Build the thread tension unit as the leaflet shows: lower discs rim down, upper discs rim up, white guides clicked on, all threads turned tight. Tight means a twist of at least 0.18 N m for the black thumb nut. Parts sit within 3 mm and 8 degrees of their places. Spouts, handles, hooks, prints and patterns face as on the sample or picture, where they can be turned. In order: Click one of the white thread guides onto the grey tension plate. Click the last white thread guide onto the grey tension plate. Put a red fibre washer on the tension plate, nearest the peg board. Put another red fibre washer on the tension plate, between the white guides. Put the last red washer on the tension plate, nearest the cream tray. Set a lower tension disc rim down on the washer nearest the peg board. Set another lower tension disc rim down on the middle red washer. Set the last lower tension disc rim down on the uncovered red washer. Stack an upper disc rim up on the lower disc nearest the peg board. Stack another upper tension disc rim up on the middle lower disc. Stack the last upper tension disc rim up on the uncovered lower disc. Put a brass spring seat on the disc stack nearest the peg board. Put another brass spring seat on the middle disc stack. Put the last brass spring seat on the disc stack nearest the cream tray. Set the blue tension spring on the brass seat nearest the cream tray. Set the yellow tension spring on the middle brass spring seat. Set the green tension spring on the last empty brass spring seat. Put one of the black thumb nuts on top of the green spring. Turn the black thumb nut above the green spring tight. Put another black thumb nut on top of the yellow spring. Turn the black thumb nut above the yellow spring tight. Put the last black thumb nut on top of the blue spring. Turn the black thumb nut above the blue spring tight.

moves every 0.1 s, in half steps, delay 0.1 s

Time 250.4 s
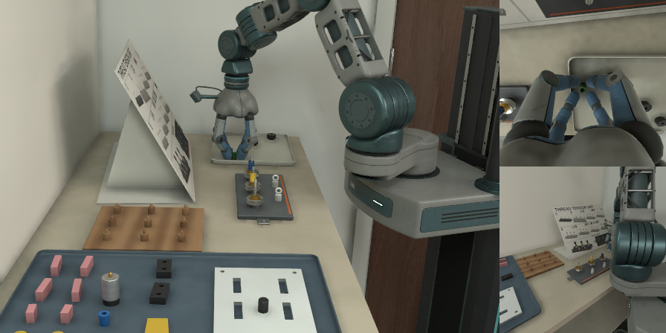C518 R496617636500600500568500573022t500479657i521500658m500520657r479500658e539515592

Rt500506500i495500500m500495500r506500500
Rt500506500i495500500m500495500r505500500
Ri495500500m500495500r506500500
Rt500501500i495500500m500497500r506500500
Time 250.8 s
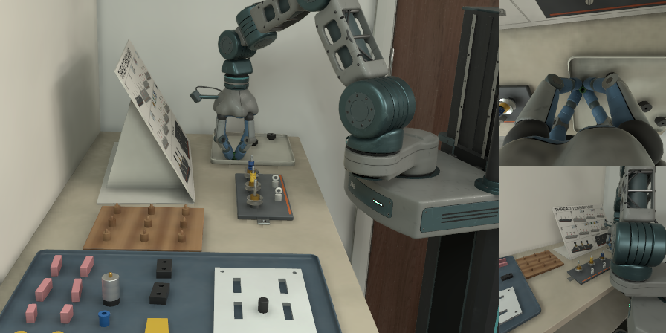C518 R496617636500600500568500573011t500485658i515500658m500515658r485500658e539515592

Rt500503498i496500498m500496498r505500498
Rt500506497i492500495m500491495r509500495
Rt500507496i490500494m500490494r510500493
Rr509500494
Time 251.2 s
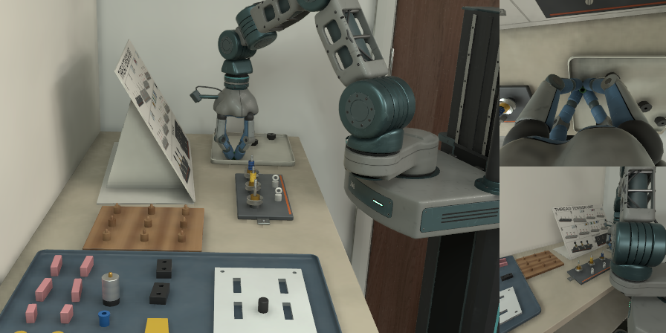C518 R496617636500600500568500573009t500486658i514500658m500514658r486500658e539515592

Ri491500495
hold
hold
R500492500
R500484500
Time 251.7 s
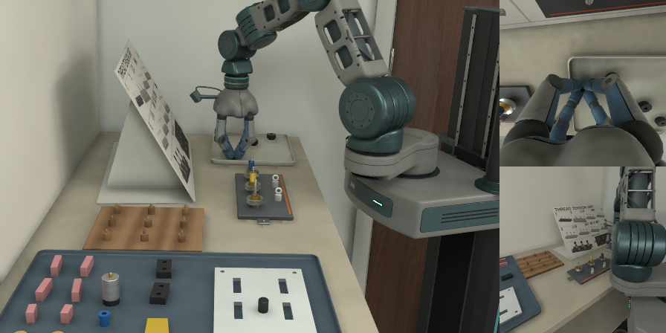C518 R496617636500600500568500573008t500487657i514500657m500514657r486500657e539515592

R501472496
R503464492
R503462484500498500500
R502462475
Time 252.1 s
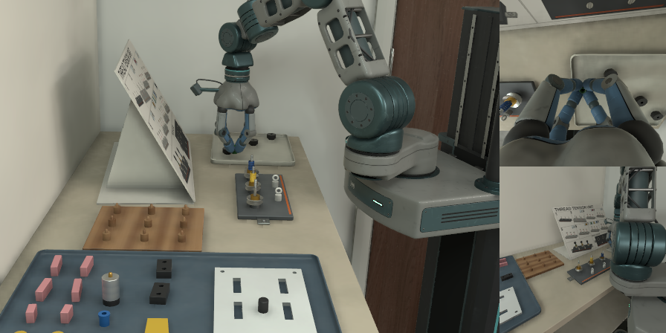C518 R496612635500600500568500573008t500487657i514500657m500514657r486500657e541513590

R504466465500496500500
R507472458498494499500
R509478450498492499500
R510480442500490500500
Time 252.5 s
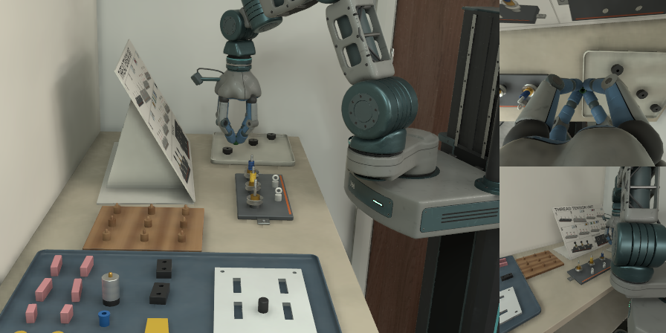C518 R497605628500600500566500575008t500487657i514500657m500514657r486500657e546510584

R512484424500486500500
R515486410500484500500
R516486402500484500500
R517486398499482497500
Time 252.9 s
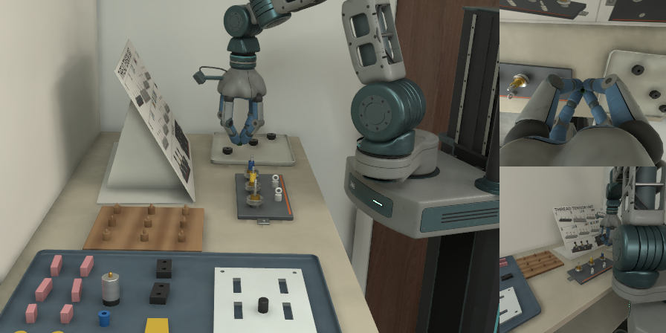C518 R500601613499600500558500581008t500487657i514500657m500514657r486500657e554507574

R518486396499482497500
R517486398498482499500
R517486398500482500500
R515486397500482500500
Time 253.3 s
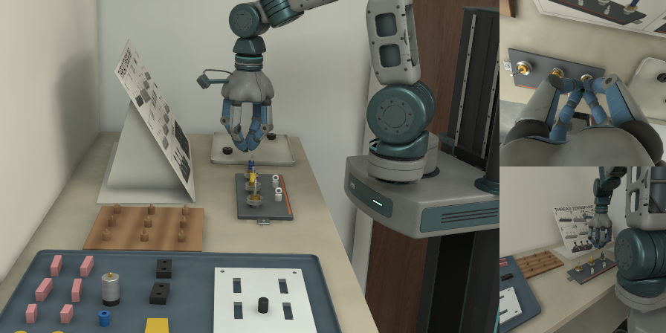C518 R504598591500600500547500588008t500487657i514500657m500514657r486500657e564505564

R516488402498484499500
R515490410498486499500
R513496422498488499500
R511502434498492499500
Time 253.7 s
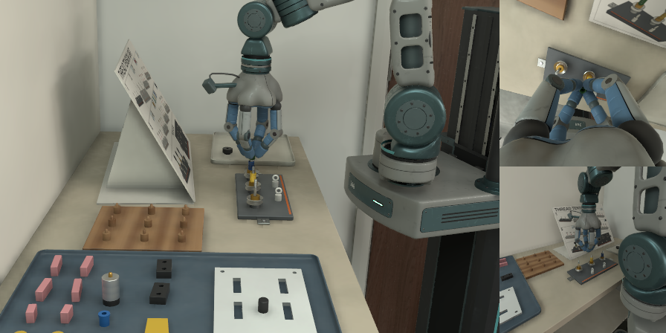C518 R507595570500600500536500593008t500487657i514500657m500514657r486500657e573504559

R507510451
R505516468500498500500
R502520484
R500518494
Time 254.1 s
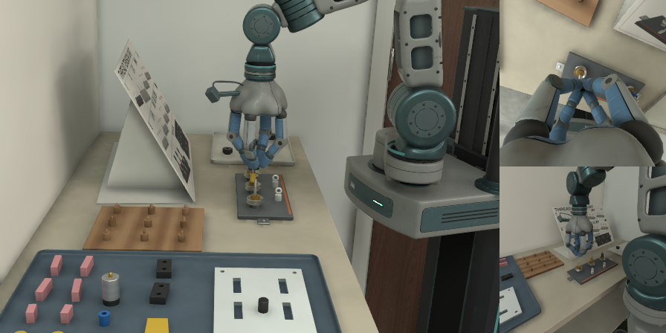C518 R509597559500600500533500594008t500487657i514500657m500514657r486500657e575504557

hold
R500504500
R500500500
hold
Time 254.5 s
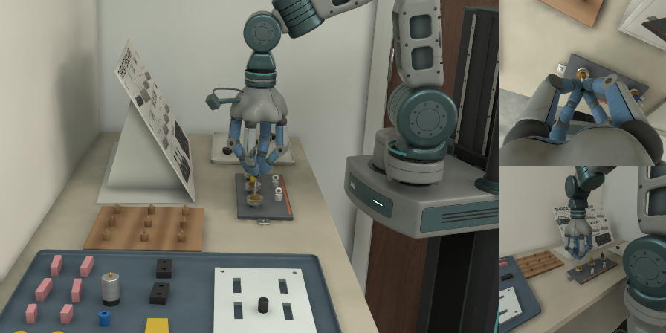C518 R509600558500600500532500595008t500487657i514500657m500514657r486500657e574504557

hold
R500502500
R500504500
R500506500
R500506500
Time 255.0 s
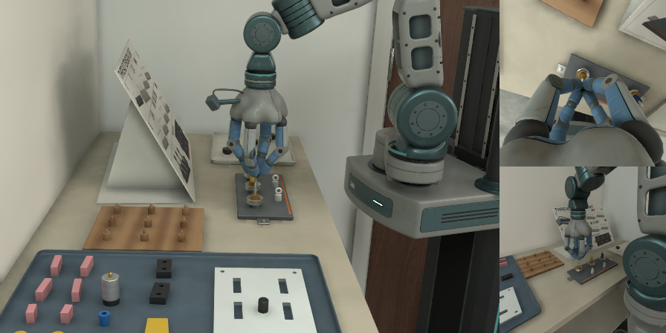C518 R509600558500600500532500595008t500487657i514500657m500514657r486500657e574504557

R500508500
R500508500
R500508500
R500508500t500505498
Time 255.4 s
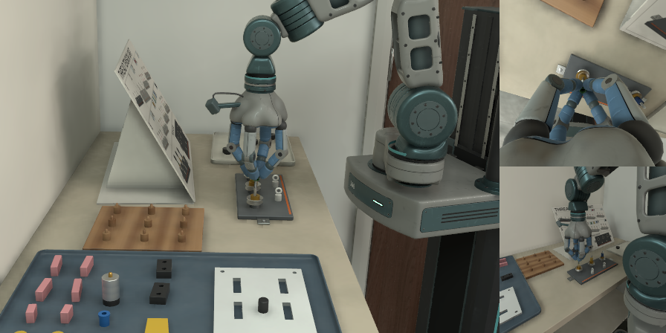C518 R509602558500600500532500595008t500487657i514500657m500514657r486500657e573504557

R500510500
R502512501
R502512501
R500510500
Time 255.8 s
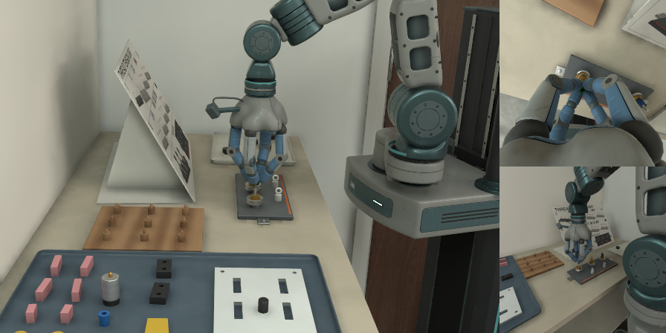C518 R509604558500600500532500595008t500486657i514500657m500514657r486500657e572504557

R498510499
R500512500e499508497
R499512502
R502510501
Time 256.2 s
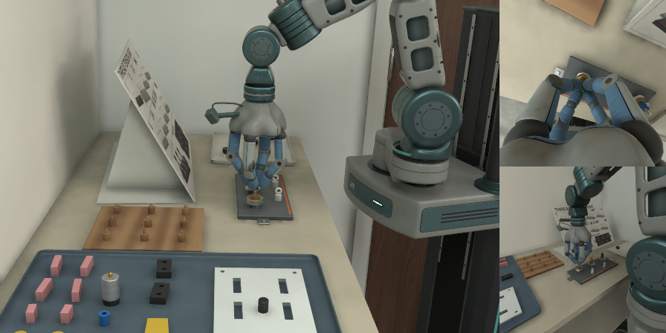C518 R509607558500600500532500595008t500486657i514500657m500514657r486500657e571505557

R497510501
R500508500
R502506501
R500506500
